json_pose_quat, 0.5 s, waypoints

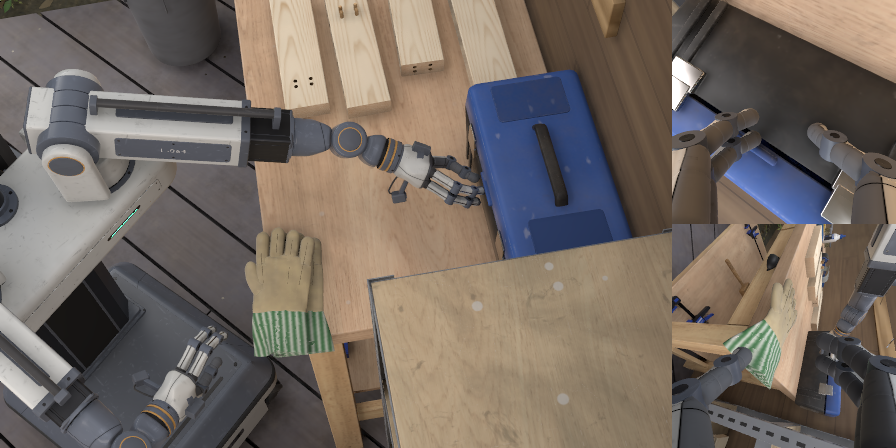R 429 36 968, -15 93 -34, -5 34 94, 60, tips 0 -39 145, 12 38 146, -12 38 146. L 620 545 985, 86 37 -36, -51 71 -48, 44, tips 0 31 144, 12 -31 147, -12 -29 146. Camera 1050 -245 2496, -34 34 -88, 80 59 -8
{"right": {"position": [0.429, 0.036, 0.968], "rotation": [0.045, 0.063, -0.816, -0.573], "gripper": 0.060, "thumb": [0.000, -0.039, 0.145], "index": [0.012, 0.038, 0.146], "middle": [-0.012, 0.038, 0.146]}, "left": {"position": [0.620, 0.545, 0.985], "rotation": [0.564, -0.378, 0.733, -0.037], "gripper": 0.044, "thumb": [0.000, 0.031, 0.144], "index": [0.012, -0.031, 0.147], "middle": [-0.012, -0.029, 0.146]}}

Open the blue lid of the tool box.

{"right": {"position": [0.429, 0.036, 0.967], "rotation": [0.046, 0.063, -0.816, -0.573], "thumb": [0.000, -0.040, 0.145]}, "left": {"position": [0.624, 0.549, 0.997], "rotation": [0.580, -0.384, 0.715, -0.069], "gripper": 0.051, "thumb": [0.000, 0.035, 0.146], "index": [0.012, -0.032, 0.147], "middle": [-0.012, -0.033, 0.147]}}
